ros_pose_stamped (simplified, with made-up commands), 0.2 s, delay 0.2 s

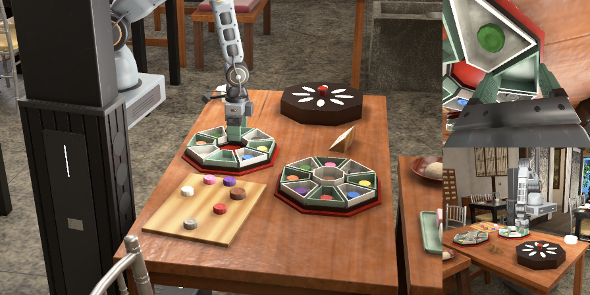R 204 -325 37, 0 0 -100, 100 10 0, 74. Base. Camera -1519 -919 834, 85 32 -42, 34 -94 -2
pose: {position: {x: 0.2037, y: -0.3254, z: 0.0369}, orientation: {x: 0.671, y: 0.741, z: -0.001, w: 0.000}}
gripper: {position: 0.0740}
base: {forward: 0.0000, left: 0.0000, turn_left: 0.000}

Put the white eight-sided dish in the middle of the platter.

pose: {position: {x: 0.2037, y: -0.3254, z: 0.0385}, orientation: {x: 0.671, y: 0.741, z: -0.001, w: 0.000}}
gripper: {position: 0.0876}
base: {forward: 0.0000, left: 0.0000, turn_left: -0.001}
